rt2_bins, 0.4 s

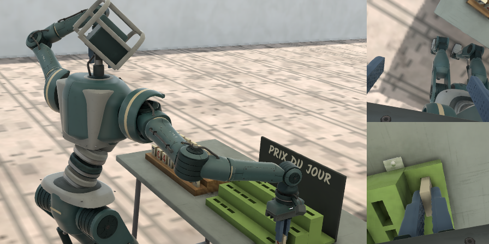R 171 -692 62, -1 0 -100, -95 31 1, 11. L 268 277 434, 1 0 -100, 0 -100 0, 110. Base. Camera -1053 -1325 846, 72 62 -31, 66 -75 4

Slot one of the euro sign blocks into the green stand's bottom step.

0 128 128 128 128 128 128 198 128 128 128 128 128 128 0 128 128 128
